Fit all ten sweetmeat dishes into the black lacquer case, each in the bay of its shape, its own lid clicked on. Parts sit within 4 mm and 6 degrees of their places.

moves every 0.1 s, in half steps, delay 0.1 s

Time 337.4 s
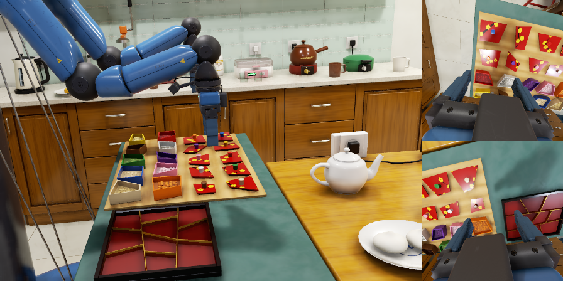C518 R497584519500600500510500400094e418541520 L481576655500600500510500400094e407541638

hold
L492500506
L480500514
L469500524
L477500520
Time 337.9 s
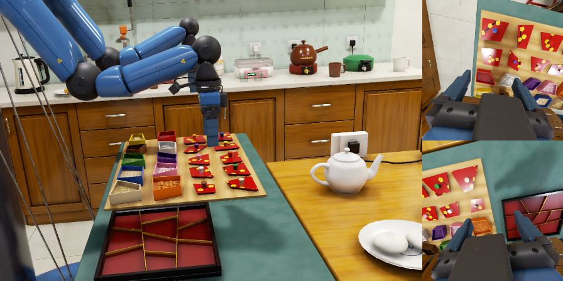C518 R497584519500600500510500400094e418541520 L477576658500600500510500400094e404542639

L491500509
hold
hold
hold
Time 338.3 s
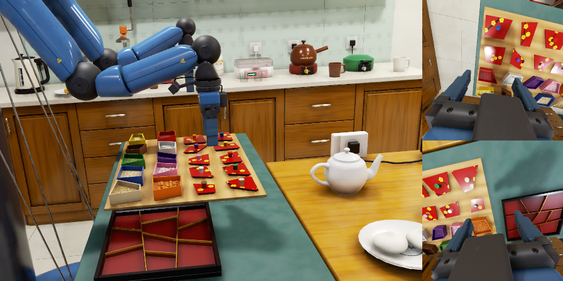C518 R497584519500600500510500400094e418541520 L476576660500600500510500400094e403543639

B500503506
B501512521
B502522539
B502528549
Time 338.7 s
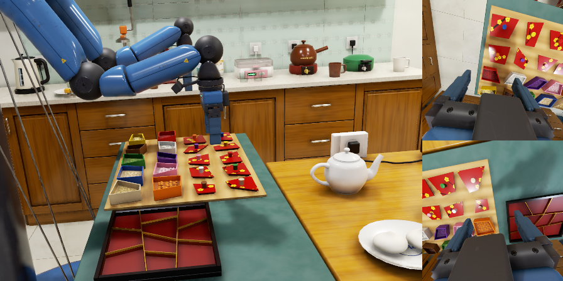C518 R500585532500600501516501401094e421541529 L471575670500600501516501401094e399543647

B502528548
B502522537
B501511518
hold
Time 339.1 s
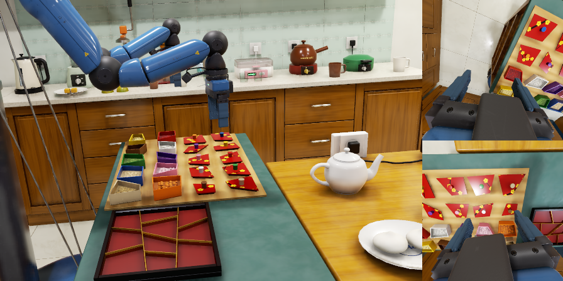C518 R502584563500600499527499404094e425541548 L458577698500600499527499404094e390543663

hold
L502494486
hold
hold
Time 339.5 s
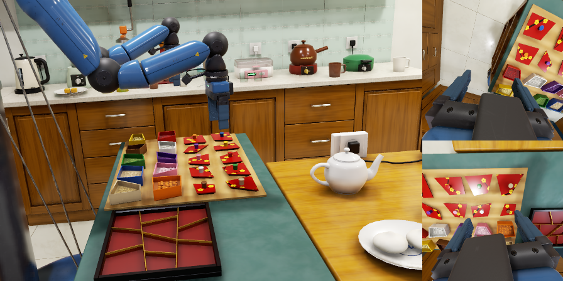C518 R503585557500600501526501404094e425541546 L459575692500600501526501404094e390543662

hold
hold
hold
hold
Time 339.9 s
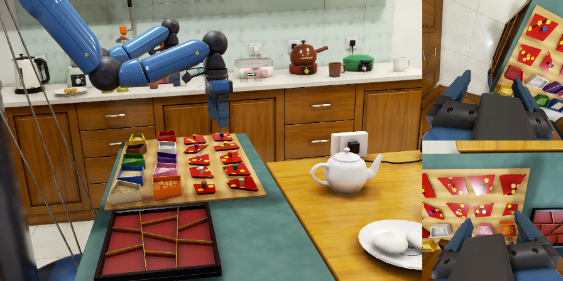C518 R502584560500600500527500404094e425541547 L458576695500600500527500404094e390543662

B500500500
R501506502e500508500 L501508502e500508500
R498520505e500522500 L498524505e500522500
R497536504e500536500 L497538504e500536500
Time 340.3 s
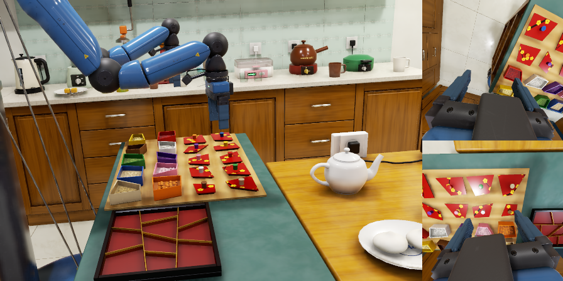C518 R502586560500600500527500404094e425543547 L458578695500600500527500404094e390545662

R500548500e498542501 L500546500e497542499
R501550497e500542500 L501548497e497542499
R501544497e500540500 L501544497e499540498
R499536498e500540500 L499536498e500540500
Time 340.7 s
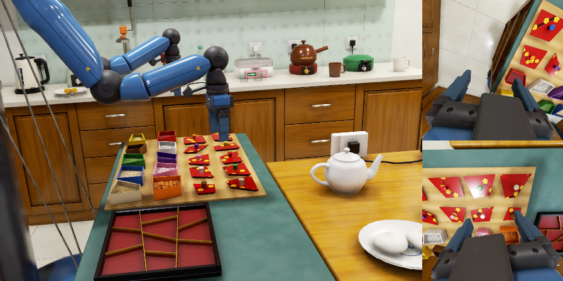C518 R503597560500600500527500404094e425552547 L458589695500600500527500404094e389554662

R498524501e502538499 L498524501e503538501
hold
hold
hold
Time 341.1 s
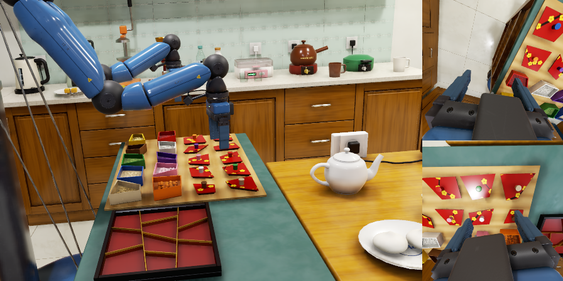C518 R502600560500600500527500404094e425558547 L458592695500600500527500404094e390559662

hold
hold
R508508489500506500460
R518516478500520500460
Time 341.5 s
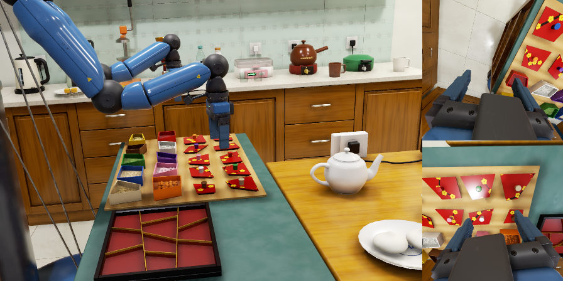C518 R503601559500600500525500403094e426557547 L458592695500600500527500404094e390559662

R531526463500550500460
R539536452500582500460
R539542448500596500460
R538544450499594498474
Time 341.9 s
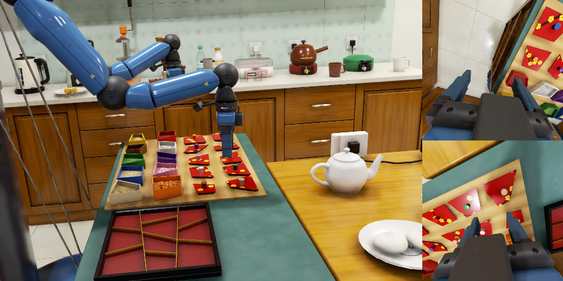C518 R511609549499600500471500404046e432553543 L458592695500600500527500404094e390559662

R534542457499570498500
R527538465499542498500
R517526476500520500500
R509514487
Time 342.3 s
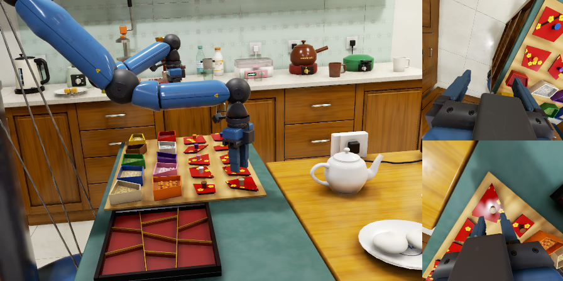C518 R517617542499600500438499422034e438548540 L458592695500600500527500404094e390559662

R505506496
hold
hold
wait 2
R498520501
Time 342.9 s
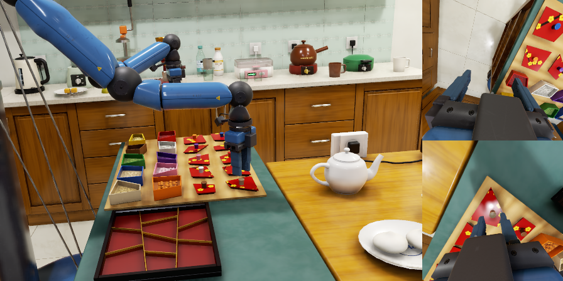C518 R518618541499600500438500421034e439547540 L458592695500600500527500404094e390559662

R498538501
R498540501
R500534500499500498466
R500520500
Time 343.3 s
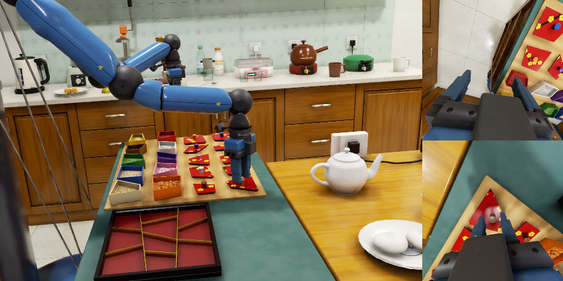C518 R517625541499600500438500421034e440546540 L458592695500600500527500404094e390559662

hold
hold
hold
hold
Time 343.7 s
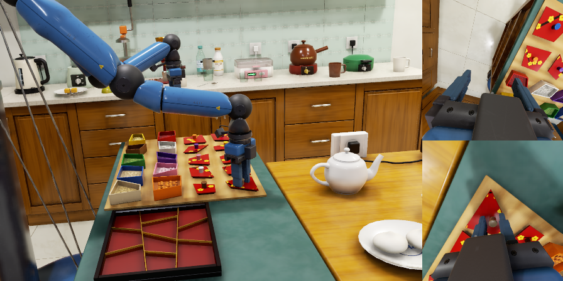C518 R517627541500600500438500421017e440546540 L458592695500600500527500404094e390559662

hold
hold
R500496500
R496484500
R486470498500496500500
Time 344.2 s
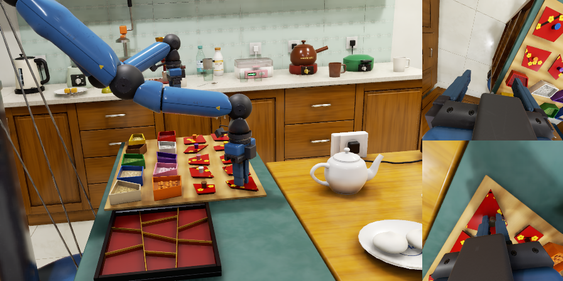C518 R517626541500600500438500421016e439547540 L458592695500600500527500404094e390559662

R460464495500476500500
R432462493501456502500
R419470493501432502500
R419480493500408500500
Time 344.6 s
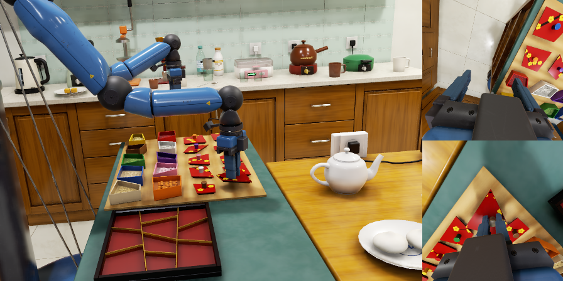C518 R507618540500600500459500409016e424558539 L458592695500600500527500404094e390559662

R421488494500396500500
R423490493499392503500
R425494492499392503500
R425496492500392500500
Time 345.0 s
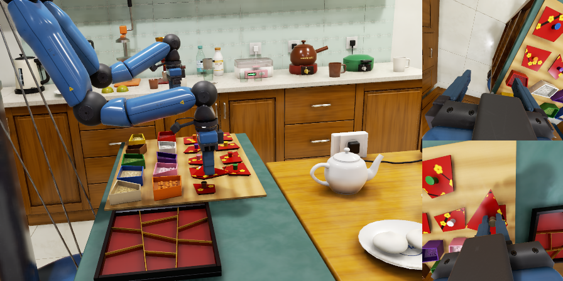C518 R492615539500600500526500403016e412564539 L458592695500600500527500404094e390559662

R423496493500392500500
R423496493498394501500
R425496492498392501500
R425498492501392502500
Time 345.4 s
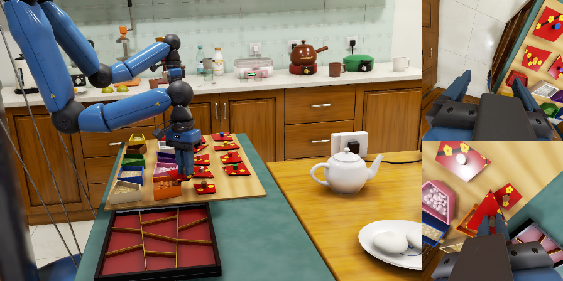C518 R475615537501600500588499453016e396569539 L458592695500600500527500404094e390559662

R424500495501392502500
R424500495500392500500
R413500491500400500500
R400500491498412501500
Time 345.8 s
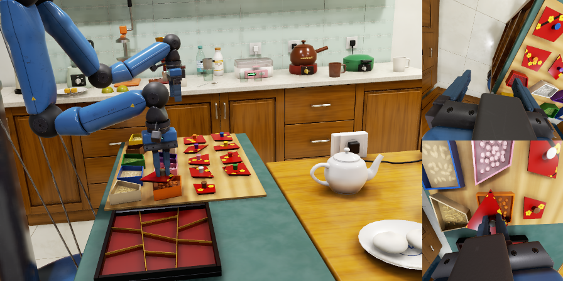C518 R456614535500600500591500542016e374570539 L458592695500600500527500404094e390559662

R404500491498440501500
R420498492500474500500
R446500495
R470500497
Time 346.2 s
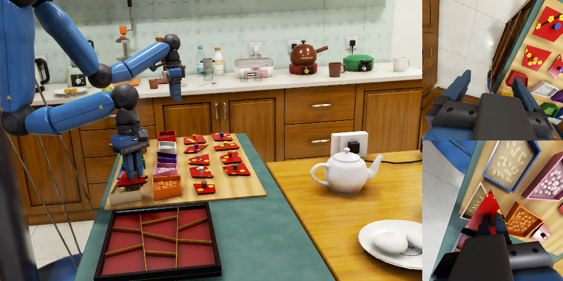C518 R436614533501600500570500572016e357568541 L458592695500600500527500404094e390559662

R487500500
hold
hold
hold
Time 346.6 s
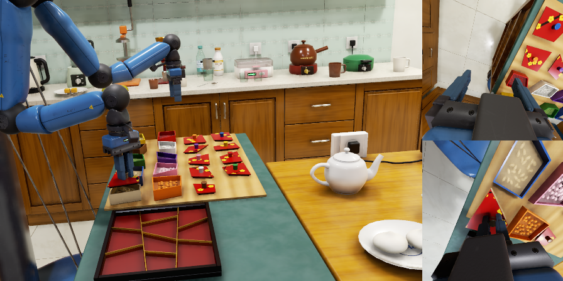C518 R434614533500600500570500571016e355567542 L458592695500600500527500404094e390559662

hold
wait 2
R502514499
R502528499
R500530500
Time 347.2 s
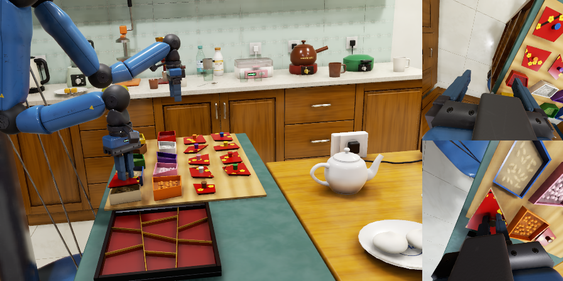C518 R434616533500600500570500571016e355567542 L458592695500600500527500404094e390559662

R500526500
R500524500
R499526498
R500526500
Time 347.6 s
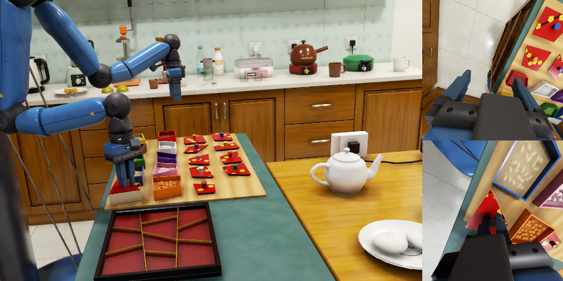C518 R434620533501600500570500571017e355567542 L458592695500600500527500404094e390559662

hold
hold
hold
hold
